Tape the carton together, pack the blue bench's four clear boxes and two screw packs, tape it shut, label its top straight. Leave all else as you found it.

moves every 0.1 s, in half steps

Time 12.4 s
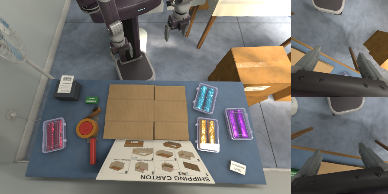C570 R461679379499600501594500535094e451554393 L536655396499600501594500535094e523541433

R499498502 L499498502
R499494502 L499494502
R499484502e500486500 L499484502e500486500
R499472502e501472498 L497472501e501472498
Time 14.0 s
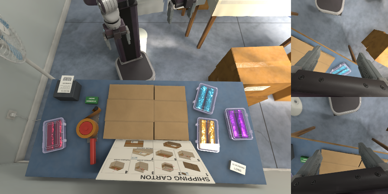C570 R461650379499600501594500535094e451526394 L537625396499600501594500535094e523513435

R499458502e501460498 L499460502e501460498
R499468502e505468493 L497468501e503464492
R499484502e505482491 L497482501e503478491
hold
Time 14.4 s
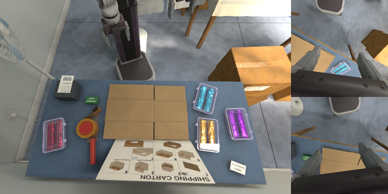C570 R461644379499600501594500535094e451519393 L536620396499600501594500535094e523506433

hold
hold
hold
L499498504
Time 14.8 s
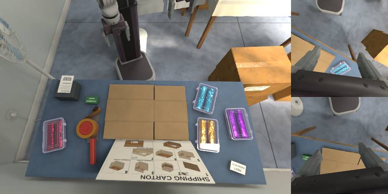C570 R461644379499600501594500535094e451519393 L536620396499600501594500535094e523506433

B500503495
B501510483
B503520466
B505528451
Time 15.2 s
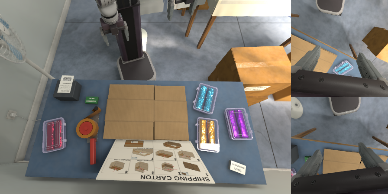C570 R460644380500600501596500529094e452519394 L536620392500600501596500528094e526506431

B507535440
B507539434
B507539432
B507537435
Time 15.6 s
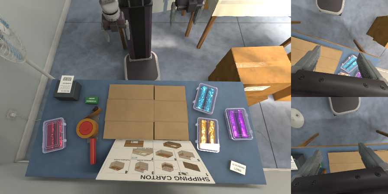C570 R461644384499600501599500512094e454519400 L538620383499600501599500511094e534506422

B506532444
B505525457
B503515472
B501506489
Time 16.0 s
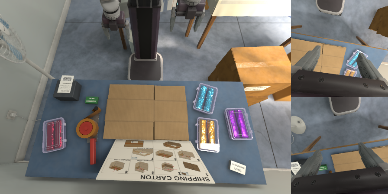C570 R461644386499600501600501498094e457519403 L538620374499600501600501497094e538506414

hold
hold
hold
hold
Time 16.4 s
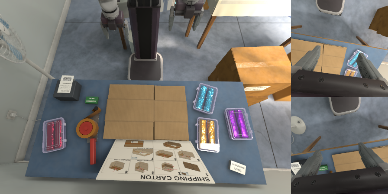C570 R460644386500600501600500498094e457519403 L537620375500600501600500497094e539506414

hold
hold
hold
hold
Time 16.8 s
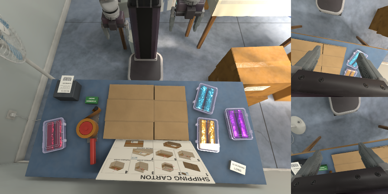C570 R461644386500600501600500498094e457519403 L537620374500600501600500498094e539506414

R498542487490466499490 L491548501496528499492
R501586466482432498480 L484598497490556499483
R502602456477420500500e508592433 L481618489486566497500
R501596449471420503491 L478616484484568497492
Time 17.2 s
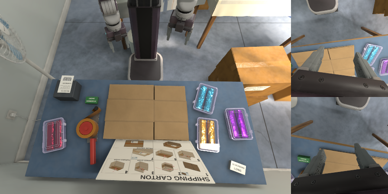C570 R461661379503599489590502543065e458532393 L534640373500600494592498461069e537516403

R498586446465424509500 L477614481480568497500e481590421
R496578444462426512491 L476612479476568496492
R493570442460430518500 L474608472471566492500
R490562437458436523492 L473602463466566488492
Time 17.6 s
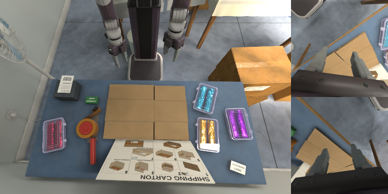C570 R460678366506593465555526579048e457552385 L529664366497597478562484423053e532536388

R489552435457442527500 L475592455462562487500
R486544436457446532492 L477582452461558484493
R486536436456450535500 L480572448458552481500
R486528442456456535500 L484560448455548478494
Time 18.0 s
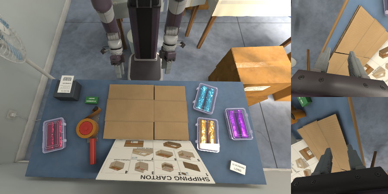C570 R458688351504580440512559579040e456570383 L524682355494588453524455414040e528559382

R490514467471474524500 L486548449454544475500
R495502490 L487536453456536474500
L491520471472522484500
L497504490487508494500
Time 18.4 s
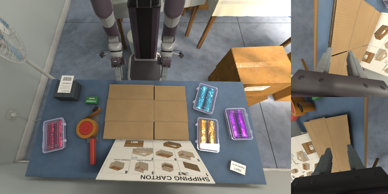C570 R457689348504574433502567575040e455576383 L522689347493575434498434425040e525577381

L500498500
hold
hold
hold
R500508500 L502504456
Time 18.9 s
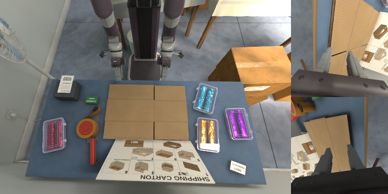C570 R457689349504574433502567575040e455576383 L522689347493574433498433426040e525577382

R501518496 L508508412
R502522494 L512510392
R502520494499500502500 L512510394
R499522496 L509512406499502502500
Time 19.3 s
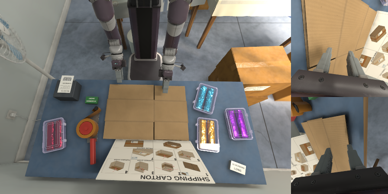C570 R457693347503574433502567574040e456581383 L523692326493574433498433426040e530581378

R499524496 L509518420
R499526497 L505528444500500500500
R499526496 L500534468
R499522496 L500532494
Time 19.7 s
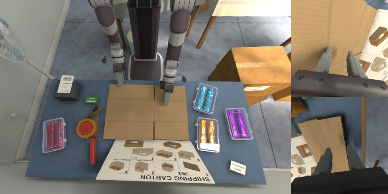C570 R457699346503574433502567574040e456587383 L524698312492574434498433426040e532591377

R501518498 L500524511
R499510502 L499518515
L500518513
hold
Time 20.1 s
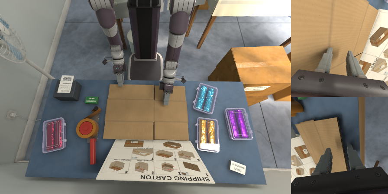C570 R457702346503574433502567574040e455590383 L524699313493573432498432427037e532593378

hold
R500502500
R500504500
R500504500
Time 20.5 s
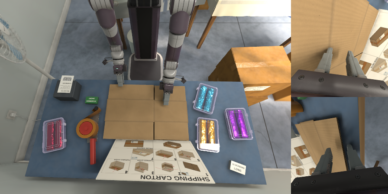C570 R457702346503574433502567574039e455590383 L524699313493573432498432427037e532593378

hold
hold
R500502494
R500502489
R500500483
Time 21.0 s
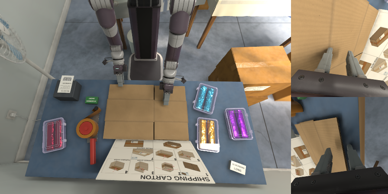C570 R457702345503575434502566575040e455590383 L524699313492573432498432427037e532593378

R501500479
hold
R499498496496498499500
R499494497483498500500
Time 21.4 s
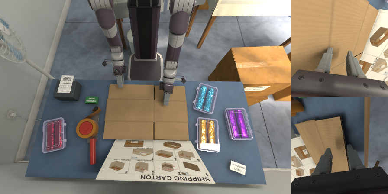C570 R457702343503575433502567575040e455590383 L524699313492573432498432427037e532593378

R499490502470500500500
R502486505464500500500
R502484505464500500500
R501486503464500500500
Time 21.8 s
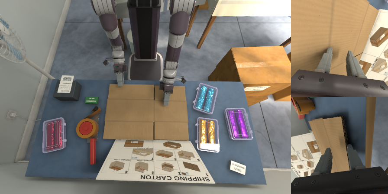C570 R457700343503557418501582557041e456598387 L524699313492573432498432427037e532593378

R501490503464500500500
R501490503464500500500
R501490504466500501500
R501490504468500501500
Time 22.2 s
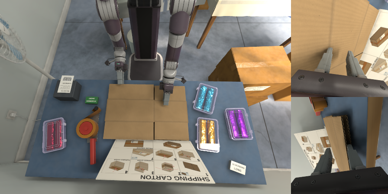C570 R457698344503536407501593536041e456610393 L524699313492573432498432427037e532593378

R499492502468500501500
R500492494470500500500
R499492485475500500500
R500494487485500501500
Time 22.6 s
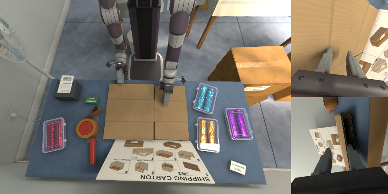C570 R457697343503515401500599515041e455621399 L524699313492573432498432427037e532593378

hold
hold
R501498498500500500460
hold
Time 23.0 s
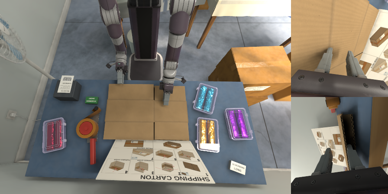C570 R457697342503511401500599511025e455622399 L524699313493573432498432427037e532593378

hold
hold
hold
hold
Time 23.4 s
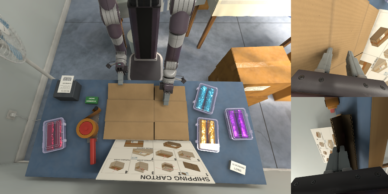C570 R457697342503512401500599512005e455622399 L524699313493573432498432427037e532593378

hold
hold
R502492501
hold
hold
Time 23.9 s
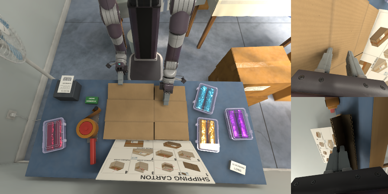C570 R457697342503512401500599512005e456621399 L524699313493573432498432427037e532593378

hold
R502492501494500500500 L501482509
R502490501492500499500 L500450513502500501500
R502488501492500497500 L497440533491500501500
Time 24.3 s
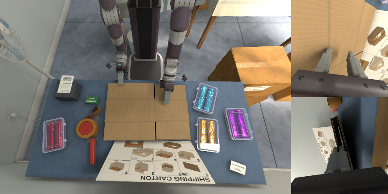C570 R457696341503509400499600509003e456622399 L524692314493573432498432427040e532587377

R498490506 L493450561478500501500
R498492506496500499500 L493464587470500500500
R499494504 L492470601466500501500
R499492502 L494474608464500500500
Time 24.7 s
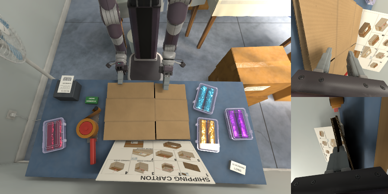C570 R457694342503507400499600507003e456621399 L523685333492557418499418443040e529583381

R501492503 L495478606464500500500
R501492503 L497490588461500501500
R500492500497500497500 L497504563460500501500
R500492500 L499516546458500500500
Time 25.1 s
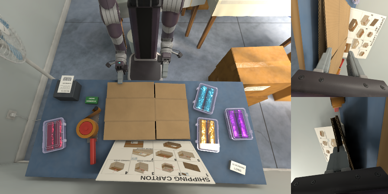C570 R457693342503507400499600507003e456620399 L523684347492536407499407464040e525596389

R499492502 L501522534460500501500
L502530520463500502500
L501534509468500500500
L501522504481500500500
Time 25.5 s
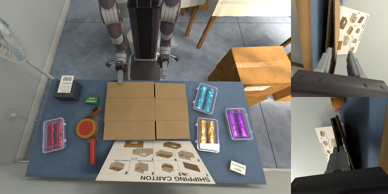C570 R457693342503507400500600507003e456619398 L523692351492508401500400492040e525618399

R500496500
hold
R499496502 L499500502500500500500
hold
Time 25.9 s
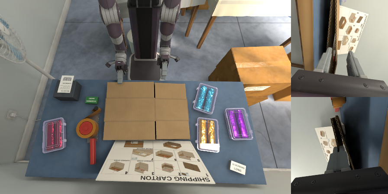C570 R457692342503507400500600507003e456619398 L523692351492507401500400493040e526620400

hold
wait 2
L499498504
R501498503 L501496504
hold
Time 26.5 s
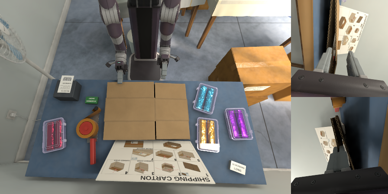C570 R457692342502507400500600507003e456619398 L523692351492507401500400493040e525620400

hold
hold
L500508489
L498516476
L500514468499500497500
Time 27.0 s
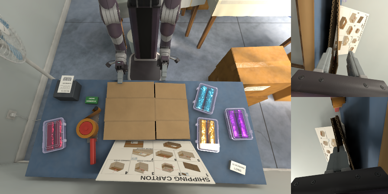C570 R457692342503507400500600507003e456620398 L523693348492507401500400493040e526622401

L501506466
L499500466
L498498470502500501460
R501498504 L500500481501500504500
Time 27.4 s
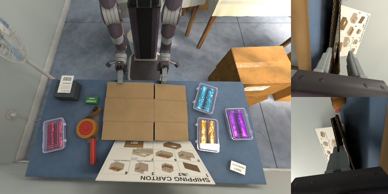C570 R457692342501507400500600507003e456620398 L523695341492507401499400493040e528622399

L500504494499500508500
L499508502500500511500
L499512502500500511500
L499510502500500511500
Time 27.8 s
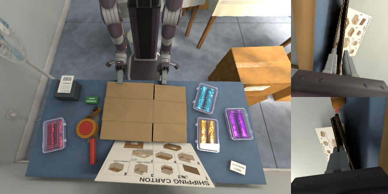C570 R456692342501507400500600507003e456620398 L523697340492507401506400493002e528625400

L499504502501500509500
L499500502
hold
hold
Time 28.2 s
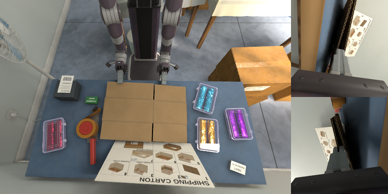C570 R457693342501507400500600507003e456620399 L523698340492507401510401492000e528625401

L500492513499504497510
L501486522499506496540
R499496502 L500472517499504496500
L500462506
